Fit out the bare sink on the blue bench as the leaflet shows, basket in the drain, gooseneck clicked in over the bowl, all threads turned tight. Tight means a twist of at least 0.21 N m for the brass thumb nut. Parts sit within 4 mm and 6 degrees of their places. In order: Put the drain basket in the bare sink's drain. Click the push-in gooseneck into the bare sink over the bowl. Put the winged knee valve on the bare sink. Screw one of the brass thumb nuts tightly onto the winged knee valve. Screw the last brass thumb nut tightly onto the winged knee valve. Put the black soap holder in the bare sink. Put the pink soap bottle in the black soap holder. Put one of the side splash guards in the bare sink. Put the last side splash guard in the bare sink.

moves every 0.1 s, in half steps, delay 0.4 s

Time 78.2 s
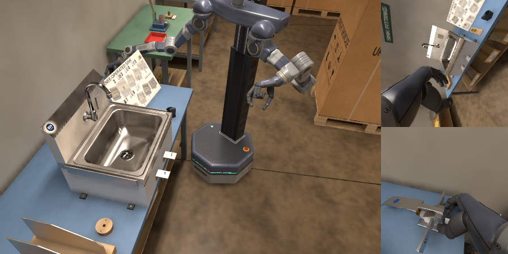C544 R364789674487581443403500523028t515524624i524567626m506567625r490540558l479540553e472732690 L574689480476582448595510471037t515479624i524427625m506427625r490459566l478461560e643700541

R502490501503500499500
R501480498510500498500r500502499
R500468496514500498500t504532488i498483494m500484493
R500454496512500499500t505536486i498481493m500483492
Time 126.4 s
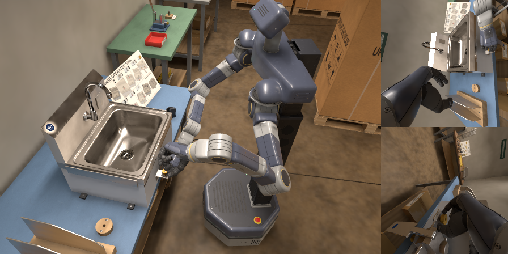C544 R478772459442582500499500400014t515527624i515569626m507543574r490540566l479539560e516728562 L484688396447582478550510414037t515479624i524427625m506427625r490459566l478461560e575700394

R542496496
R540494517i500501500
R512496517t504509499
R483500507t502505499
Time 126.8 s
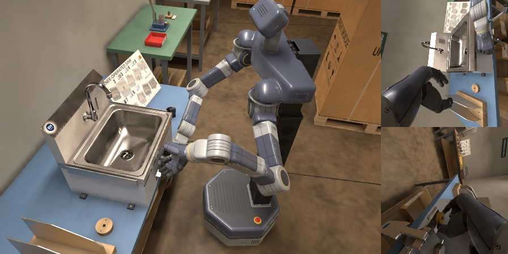C544 R473773456443582501498500400017t514523625i515567626m507543574r490540566l479539560e514725558 L483689397447582478550510414037t515479624i524427625m506427625r490459566l478461560e575700394

R483500503t500501500
hold
hold
Rt499501500
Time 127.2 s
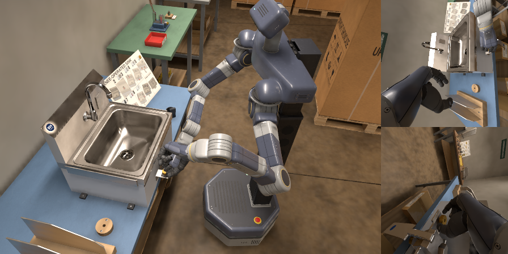C544 R477772457442582501499500400014t515526624i515568625m507543574r490540566l479539560e515728560 L484688397447582478550510414037t515479624i524427625m506427625r490459566l478461560e575700394

R501498503
R492498503
R485498499t499502499
R498498486t500501500
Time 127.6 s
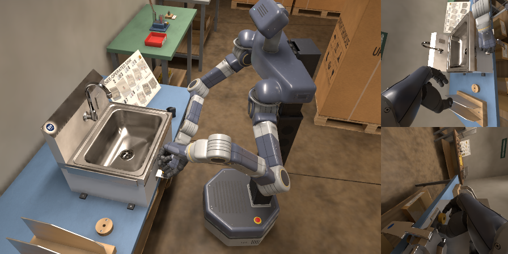C544 R475772457443582501499500400015t515525625i515568625m507543574r490540566l479539560e515727560 L484689397447582478550510414037t515479624i524427625m506427625r490459566l478461560e575700394

R519500478
R535498497
R540498517t504507499e505512522
R512498530t504509499
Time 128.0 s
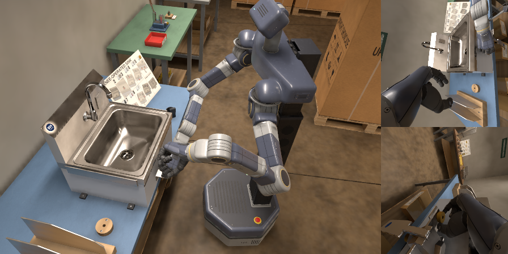C544 R473772457443582501498500400015t514526624i515568625m507543574r490540566l479539560e514726560 L484689397447582478550510414037t515479624i524427625m506427625r490459566l478461560e575700394

R477498533t502504499
R463500508t500501500
R460502485t499498500i500496499
R491500473i500494499
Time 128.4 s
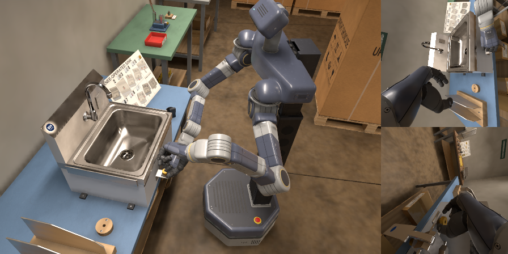C544 R479772457442582501499500400015t515525625i515568625m507543574r490540566l479539560e515727560 L484689396447582478550510414037t515479624i524427625m506427625r490459566l478461560e575700394

R527498473i500498500
R542498496
R547496518
R516496532t504508499
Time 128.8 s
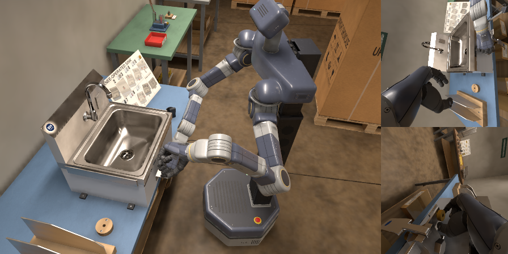C544 R472772457443582501499500400014t515527624i515569625m507543574r490540566l479539560e514725560 L484689397447582478550510414037t515479624i524427625m506427625r490459566l478461560e575700394

R478498532t502504500
R461500508t501501500
R456502485
R489500472t500498500
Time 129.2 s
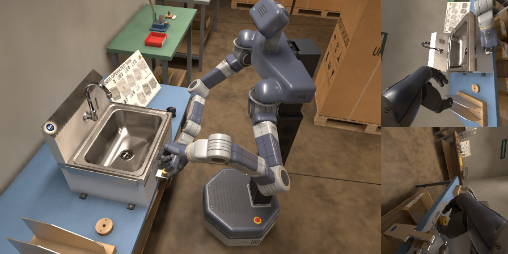C544 R479772458442582500499500400016t514524624i515568625m507543574r490540566l479539560e515728560 L484689397447582478550510414037t515479624i524427625m506427625r490459566l478461560e575700394

R528498474
R544496497e505506498
R547496518t503505500
R516498532t504508499
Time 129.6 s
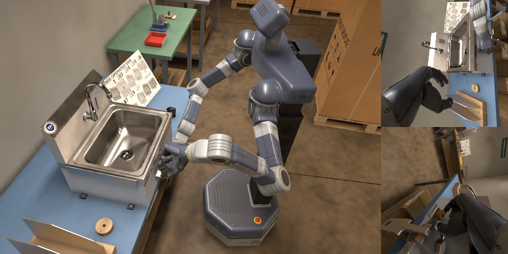C544 R472773457443582501499500400014t515527624i515568626m507543574r490540566l479539560e514726560 L484689396447582478550510414037t515479624i524427625m506427625r490459566l478461560e575700394

R475498532t501504500
R461500508t500501500
R458502486
R488500474t500498500
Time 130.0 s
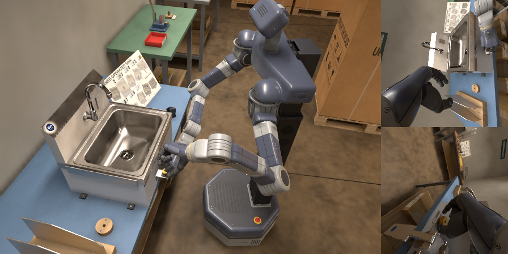C544 R479772458442582501499500400016t515525625i515568626m507543574r490540566l479539560e515727560 L484689397447582478550510414037t515479624i524427625m506427625r490459566l478461560e575700394

R527498473
R545498495
R547496518
R514496531t503508499
